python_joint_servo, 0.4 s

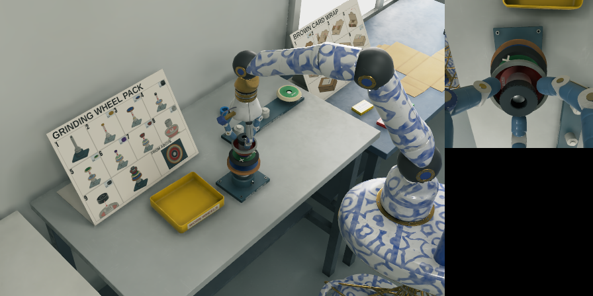R joints -25 26 -29 90 13 68 48, 536 24 1041, 0 0 -100, 57 -82 0, 45, tips 0 -31 147, 27 15 146, -26 15 147. Torso joints 532. Base. Camera 155 1184 2140, 26 -68 -68, -93 -36 0
arm.servo_j([-0.430, 0.446, -0.514, 1.576, 0.230, 1.182, 0.836])
arm.gripper.move(0.045)
arm.move_thumb(0.000, -0.031, 0.147)
arm.move_index(0.027, 0.015, 0.146)
arm.move_middle(-0.026, 0.015, 0.147)
torso.move(0.532)
base.move(0.000, 0.000, 0.000)

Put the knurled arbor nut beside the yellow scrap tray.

arm.servo_j([-0.578, 0.489, -0.729, 1.580, 0.342, 1.203, 1.653])
arm.move_middle(-0.026, 0.016, 0.147)
